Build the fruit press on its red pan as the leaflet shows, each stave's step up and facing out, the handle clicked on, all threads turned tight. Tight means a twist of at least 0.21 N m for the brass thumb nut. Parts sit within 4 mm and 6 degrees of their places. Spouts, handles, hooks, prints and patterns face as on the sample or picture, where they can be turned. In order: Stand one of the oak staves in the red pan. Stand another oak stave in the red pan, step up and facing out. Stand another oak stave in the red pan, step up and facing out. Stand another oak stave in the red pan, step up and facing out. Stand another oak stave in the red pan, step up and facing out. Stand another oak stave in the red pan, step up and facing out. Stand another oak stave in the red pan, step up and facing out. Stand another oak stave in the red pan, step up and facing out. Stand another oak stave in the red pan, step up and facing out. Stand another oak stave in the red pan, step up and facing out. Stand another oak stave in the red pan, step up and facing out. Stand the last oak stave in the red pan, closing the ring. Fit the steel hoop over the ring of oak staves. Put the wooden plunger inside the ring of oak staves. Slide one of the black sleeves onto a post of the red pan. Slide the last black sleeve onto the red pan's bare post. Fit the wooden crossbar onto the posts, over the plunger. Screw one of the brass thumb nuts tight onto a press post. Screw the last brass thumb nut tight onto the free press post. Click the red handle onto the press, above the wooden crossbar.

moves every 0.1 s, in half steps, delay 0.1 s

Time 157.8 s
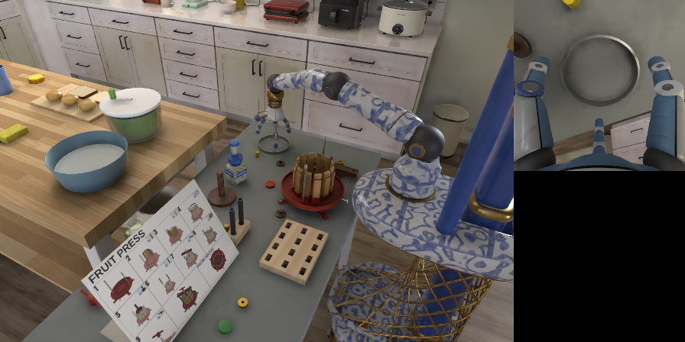C537 R519719600500600500495500600142t500418647i571541647m429541646e568632539

Rt500499499i501501499m499501500
Rt500491495i508504495m493504496
R500500500t500482488i516509489m484509490
Rt500477483i521512484m479512484
Rt500482485i518510486m482510486
hold
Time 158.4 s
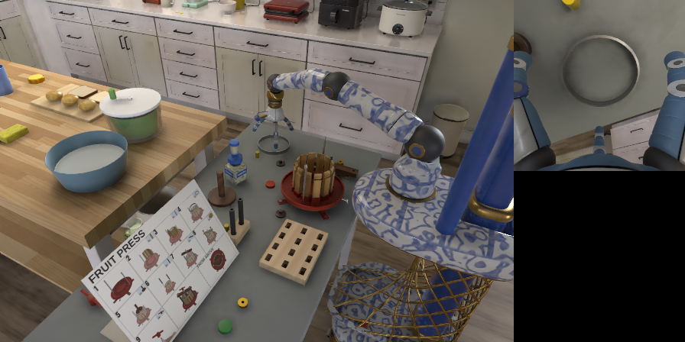C537 R519719600500600500495500600142t500397633i588551635m412551635e568632539

hold
hold
Ri500501499
R500506502t500506506i494497504m505497504
R502520502t500512510i489494507m511494507
R502532502t500512510i489494508m511494507
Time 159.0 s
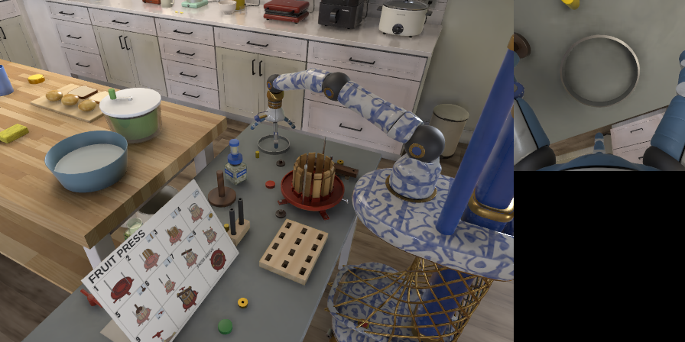C537 R519720600500600500495500600142t500394630i592553631m407553631e568632540

R500534502t500512509i489494508m509495506
R500532502t500505503i496498503m506497504
R500528500t500504503i496497503m504498503
R500518500t500502502i497498503m504498503
Rt500501500i498499501m501499501
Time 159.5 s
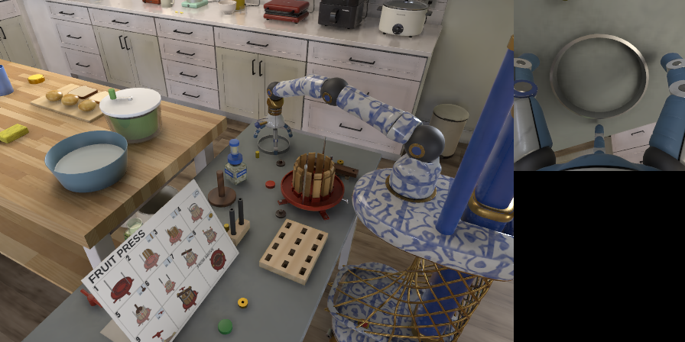C537 R519728600500600500495500600142t500407640i581547639m419547639e568637541

Rt500506503i491495505m508495505
Rt500503502i497498502m502499502
R500500500i498499502m503499502
Rt500502502i500500502m502499502
Rt500503502i498499502
